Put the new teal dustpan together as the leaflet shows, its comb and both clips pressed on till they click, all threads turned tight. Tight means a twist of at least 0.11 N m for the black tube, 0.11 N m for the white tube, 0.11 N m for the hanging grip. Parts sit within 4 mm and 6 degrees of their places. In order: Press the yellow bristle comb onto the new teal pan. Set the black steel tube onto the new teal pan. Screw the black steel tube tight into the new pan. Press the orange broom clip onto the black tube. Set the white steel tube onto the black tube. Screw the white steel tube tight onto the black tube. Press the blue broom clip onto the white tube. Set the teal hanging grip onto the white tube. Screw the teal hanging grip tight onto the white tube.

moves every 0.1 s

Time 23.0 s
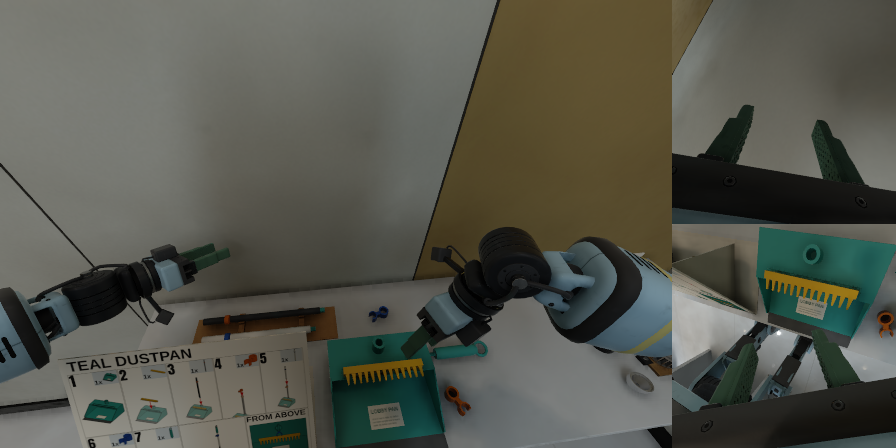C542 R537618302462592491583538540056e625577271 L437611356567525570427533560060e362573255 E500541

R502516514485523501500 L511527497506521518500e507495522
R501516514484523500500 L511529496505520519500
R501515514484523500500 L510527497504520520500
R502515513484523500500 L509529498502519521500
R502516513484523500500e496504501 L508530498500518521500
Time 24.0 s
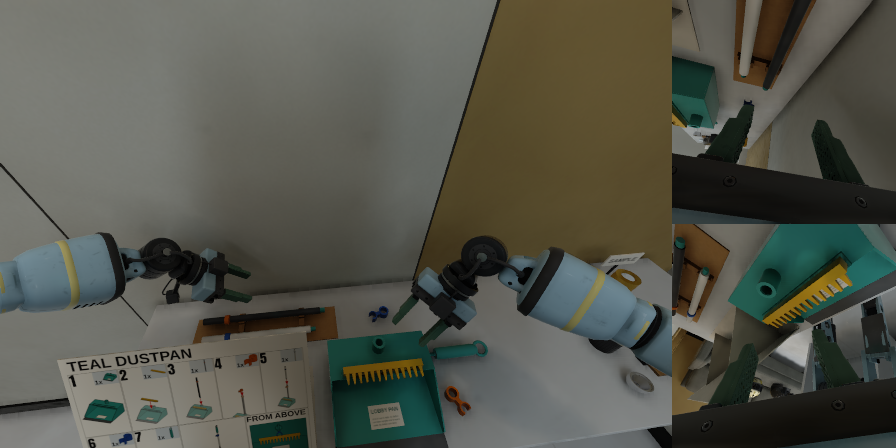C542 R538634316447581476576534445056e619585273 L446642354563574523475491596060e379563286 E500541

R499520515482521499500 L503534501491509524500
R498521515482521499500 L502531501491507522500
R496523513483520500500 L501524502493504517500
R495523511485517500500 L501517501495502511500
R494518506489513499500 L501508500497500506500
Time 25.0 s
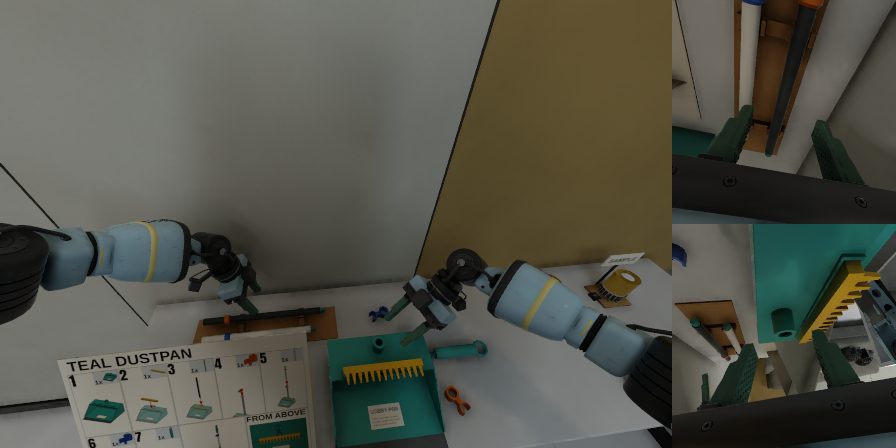C542 R535650325435571473539500408056e609593276 L447659355529596503490500600060e399562300 E500541

L501508500500500500480
L502519500
L504530500
L505536501
L504535501501499499500
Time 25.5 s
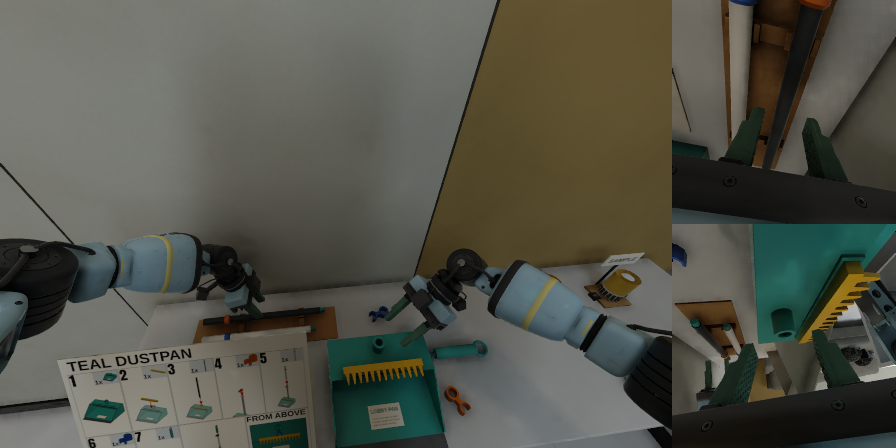C542 R535650325435571473539500408056e609593276 L449671355529596503490500600040e404571300 E500541

L502530500
L500522500
L500515500500500500500
L501507500
L500503500
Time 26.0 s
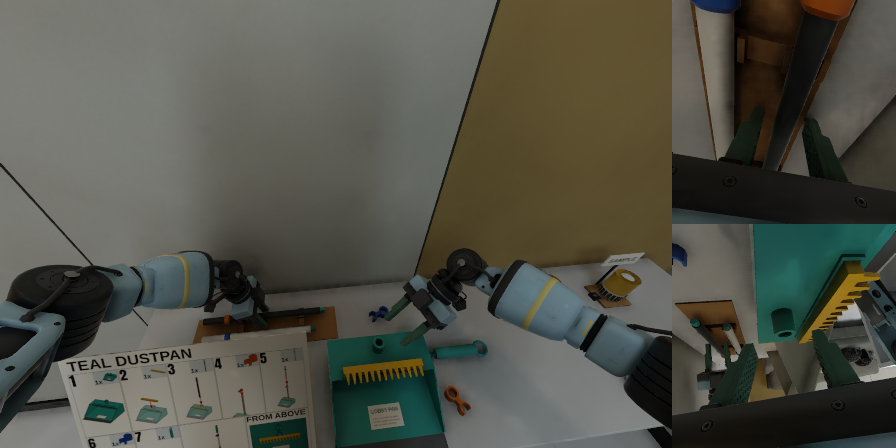C542 R535650325435571473539500408056e609593276 L449681355530595503489500599040e410580299 E500541

hold
L500500500
L500500499500500500460
hold
hold
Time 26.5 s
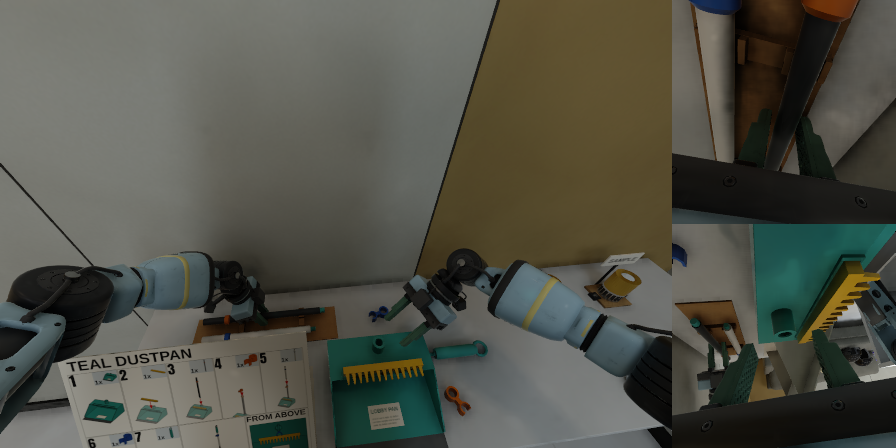C542 R535650325435571473539500408056e609593276 L449682355530595503489500599019e409580299 E500541

hold
hold
hold
L500487501
L500471501
L500453501500501500500
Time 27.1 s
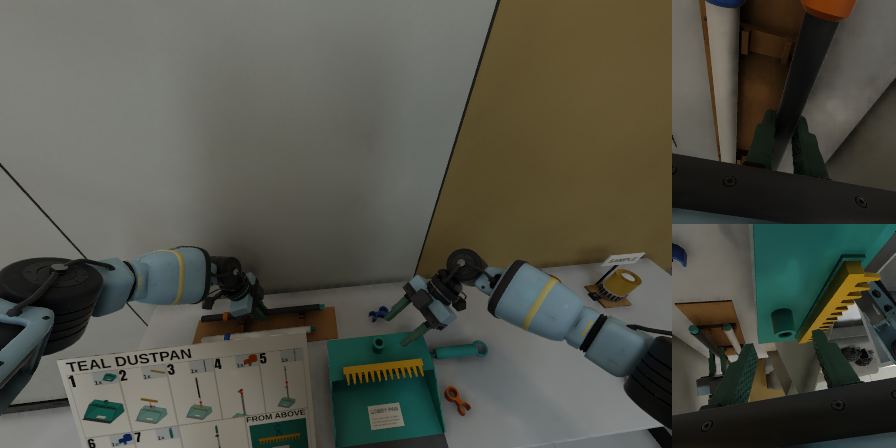C542 R535650325435571473539500408056e609593276 L449675356530595504489499599017e406575300 E500541

L501444499501503498500
L506445498507508493500
L512454496513514488500
L517461495516518485500
L519464494517518485500
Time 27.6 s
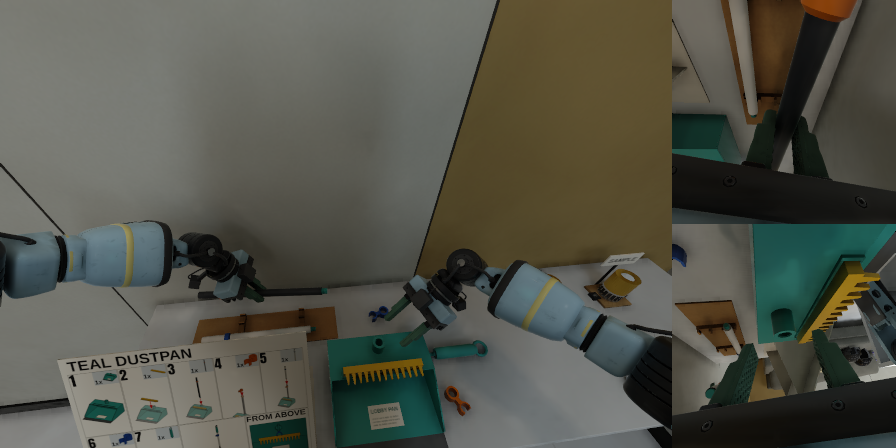C542 R535650325435571473539500408056e609593276 L454649354545589512507483598017e390560295 E500541

L521466492519517486500
L522467491520517486500
L522468491521516487500
L522468491522515489500
L523468491523513490500
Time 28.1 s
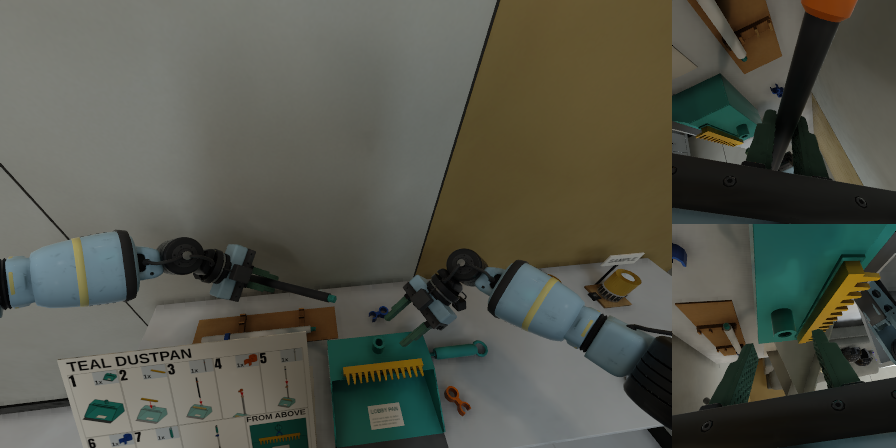C542 R535650325435571473539500408056e609593276 L465631349569568524527445579017e378563285 E500541

L523469490524512491500
L522470490526511492500
L522470490527509493500
L522470490527507494500
L522470491527506495500
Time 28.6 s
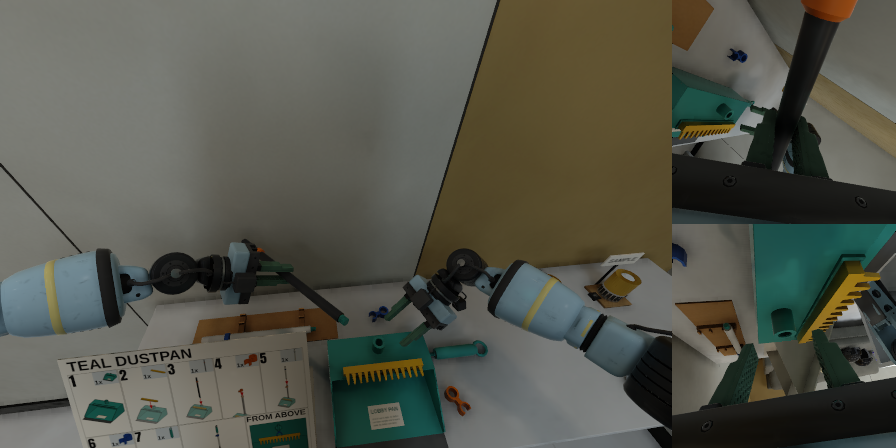C542 R535650325435571473539500408056e609593276 L477615344583543537529412538017e374568278 E500541

L521472491527504497500
L519473491526502497500e503474513
L520471490526500498500e508470517
R500500500 L520472490527498499500e511478517
L520471491528496500500
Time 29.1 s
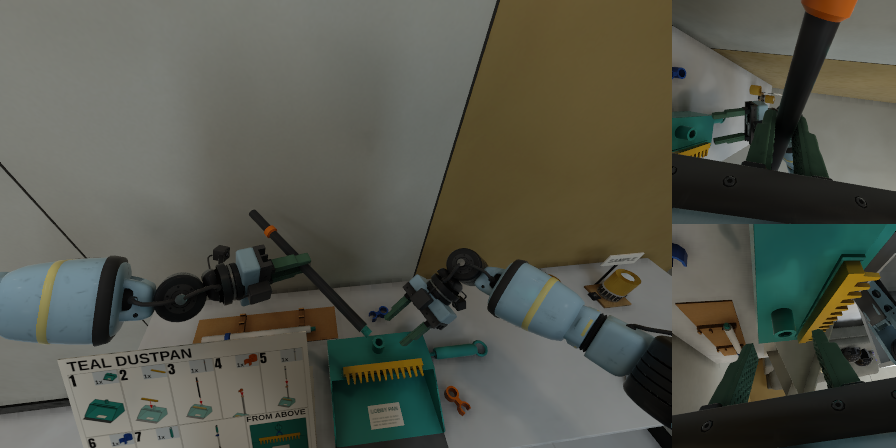C542 R535650326435571473539500408056e609593276 L488599338585517549525404489017e376558284 E500541

L522472490528494501500
L525469489528493503500
L527470488527491505500e528494524
L530473487526489508500e537494529
L535476485524488511500e546496531
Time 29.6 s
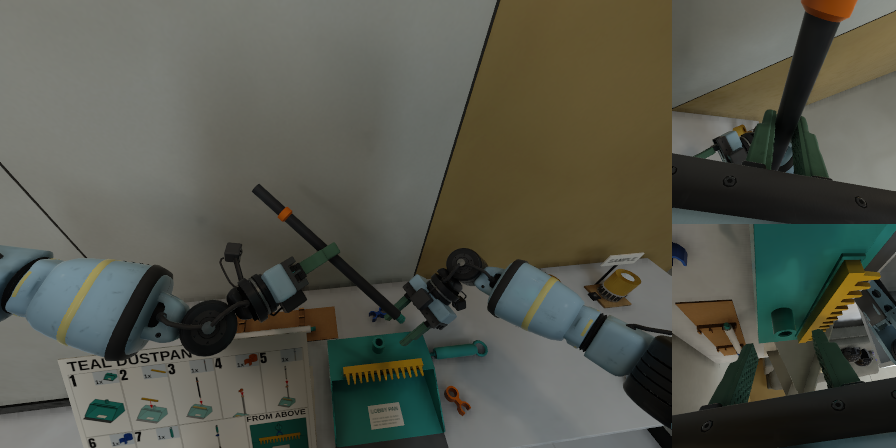C542 R535650326435571473539500408056e609593276 L502584331577494564536422449017e390554296 E500541

L539488485520487515500e557499532
L541498486517487519500e566500529
L538515489512488523500e566503523
L531527493507489525500e561504515
L523535496503490527500
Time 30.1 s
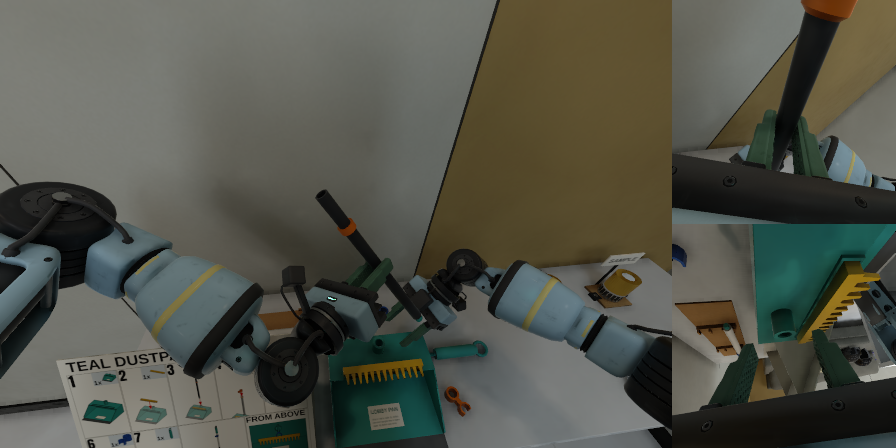C542 R535650325435571473539500408056e609593276 L521587324562500578571458444017e423555309 E500541

L517537498501492528500
L512536499499493526500
L508533500498494524500
L506526501497496519500
L504518501498497514500
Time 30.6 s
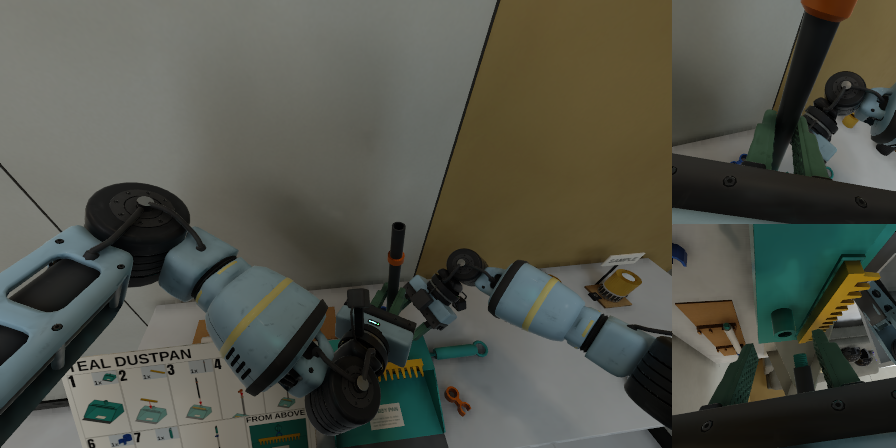C542 R535650325435571473539500408056e609593276 L528605324546525585589495454017e442556309 E500541

L502510500499499508500
hold
hold
R496504497500507500492
R492508494500513500500
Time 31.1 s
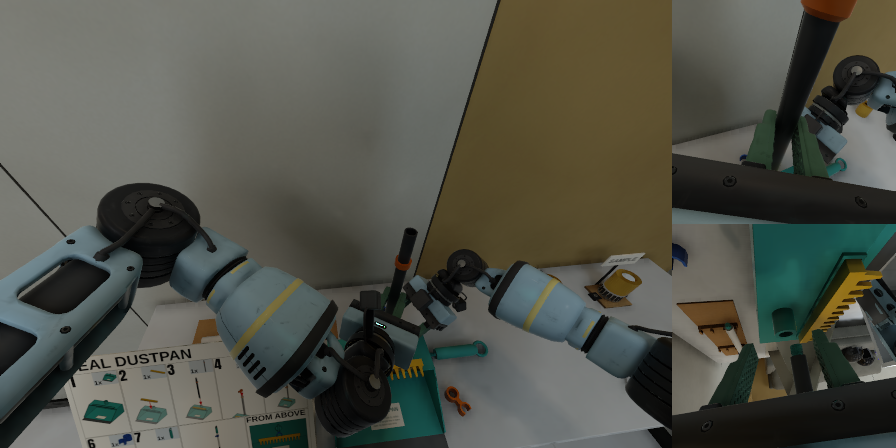C542 R535650325434571474538500407056e610593275 L529607324543529585589501455017e445556309 E500541

R488513492500515500500
R483515493500515500500
R482516494500516500500
R483514497500515500500
R487511499500511500500
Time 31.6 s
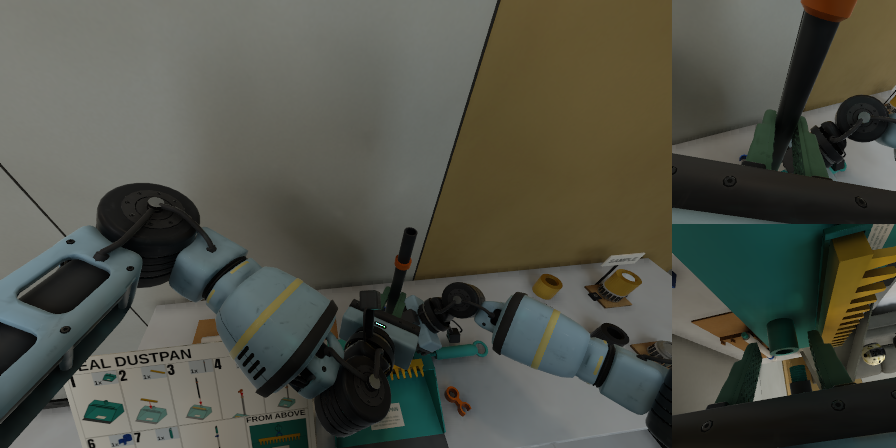C542 R526658322430571495507500400048e612598268 L529607324543529585589500455017e445556309 E500541

R491507499500506500500
R496504500500503500500
hold
hold
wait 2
L498504503
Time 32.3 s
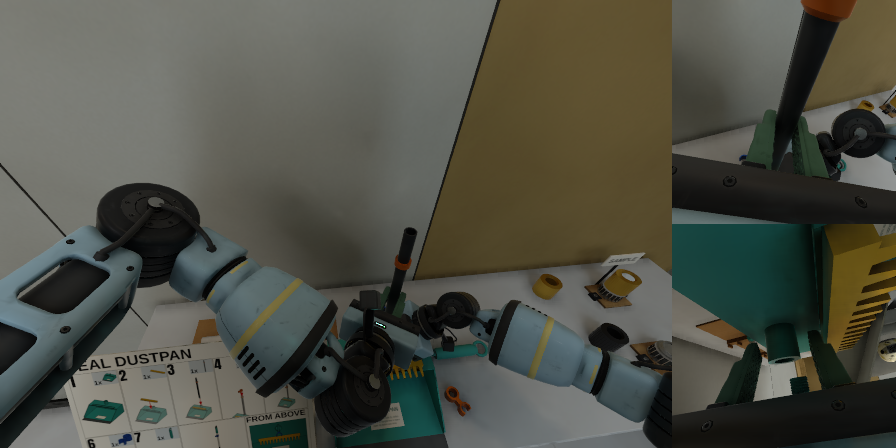C542 R524661322429571499501500400048e612599267 L528607324543529585589500455017e444556309 E500541

L497508507e499500500
L498506506
L499501503
L499502501
L500505500
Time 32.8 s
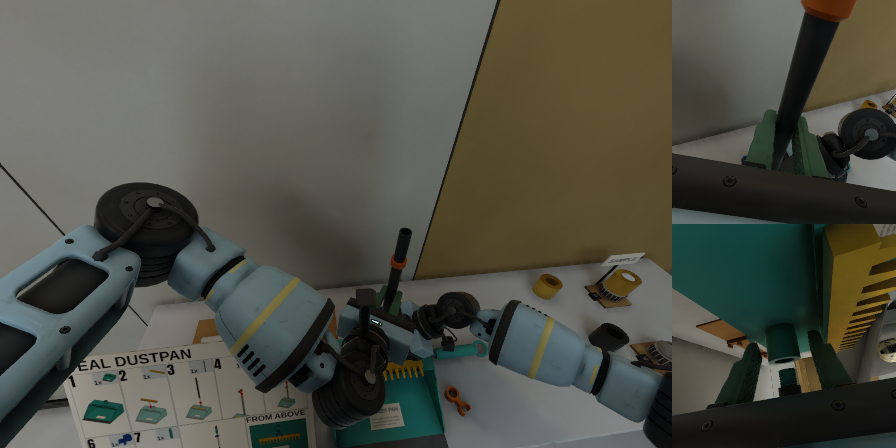C542 R524661322429571499501500400048e612599267 L528609326543529585589500455017e444556309 E500541

L500506500
L500506500
L500506500
L500506500
L500503500
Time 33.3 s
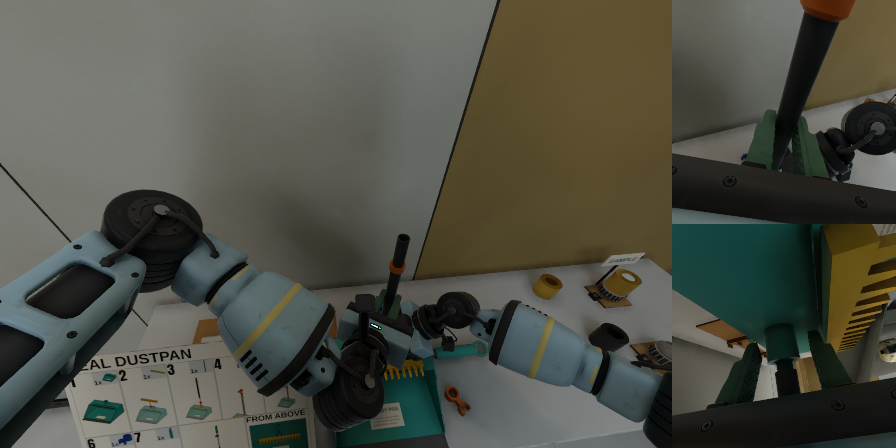C542 R524661322430571499501500400048e612599268 L528613326543529585589500455017e444558309 E500541

L500501500
L500501500499499501500
hold
hold
hold
R500500501500500500460 L500501500499500501510
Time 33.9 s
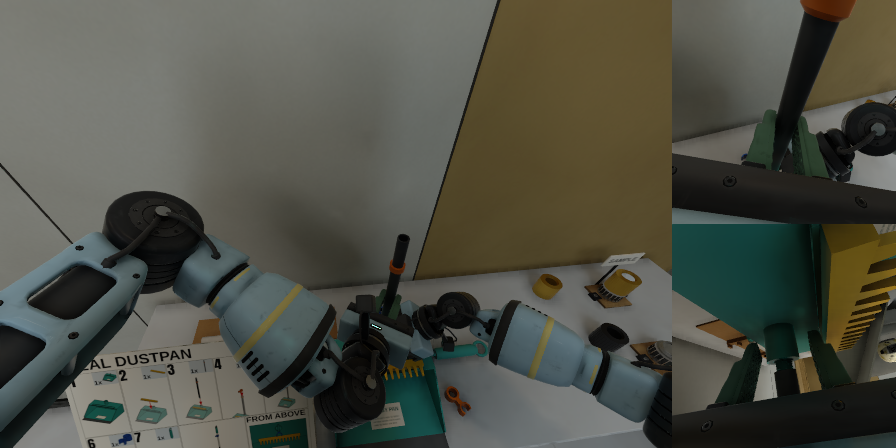C542 R524661322430571499501500400048e612599267 L528613326543529586590500456017e445559309 E500541

R500500501500500500460 L500501500499500501508
R500500501500500500460 L500500500
R500500501500500500469 L500499500501500500500
L500500501506500497500
L499501501512500494500
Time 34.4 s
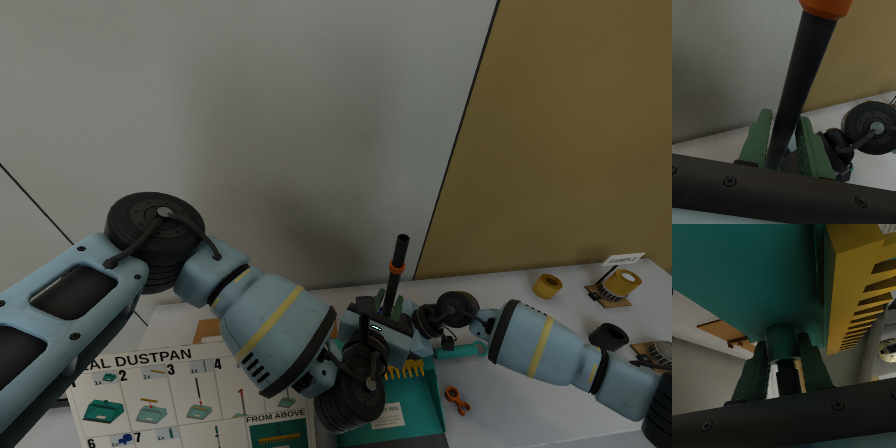C542 R524661322430571499501500400028e611599268 L528613327543526587590500456025e445560309 E500541

L500500501516501492500
L501499500518501491500e501529493
L506499497512500494500e498532492
L509500497e498524494
L513499509e502510497
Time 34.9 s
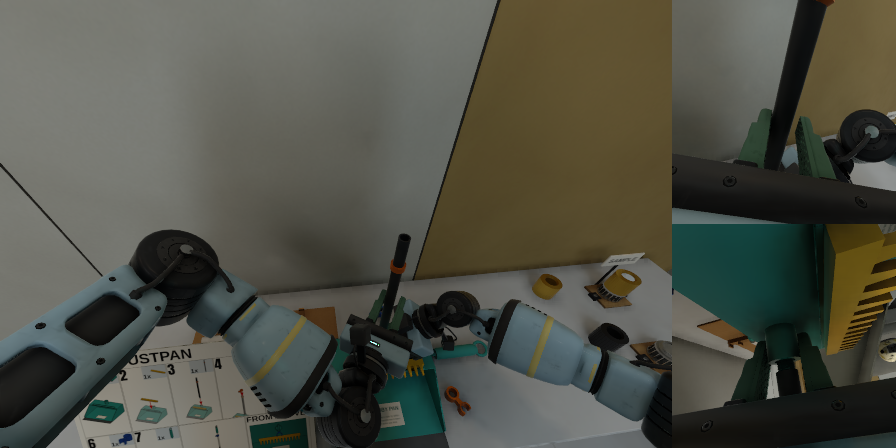C542 R524661322429571499501500400028e612599268 L529613326544501590590500456026e446573306 E500541

L517501521500501500500e506500499
L519500529
L516500529
L501500523
L485499514
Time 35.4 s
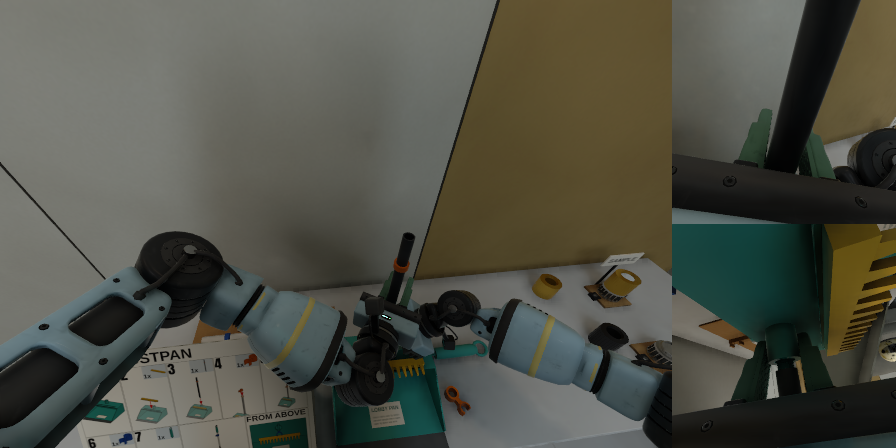C542 R524661322430571499501500400028e611599268 L535613339545501589589501455025e447572306 E500541

L479499497
L481500480
L483501471e491502500
L486501471e495502500
L500500477
